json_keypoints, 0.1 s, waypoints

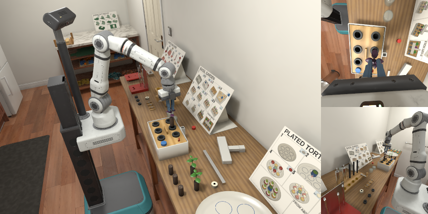R 424 -301 217, 0 0 -100, 99 11 0, 11. Base. Camera 87 -1404 920, 21 83 -51, 95 -30 -10
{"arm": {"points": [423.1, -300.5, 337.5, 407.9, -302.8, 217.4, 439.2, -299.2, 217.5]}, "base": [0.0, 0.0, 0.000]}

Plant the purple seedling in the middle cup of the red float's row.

{"arm": {"points": [423.1, -300.4, 328.3, 410.0, -302.6, 208.2, 437.3, -299.5, 208.3]}, "base": [0.4, 0.0, 0.000]}
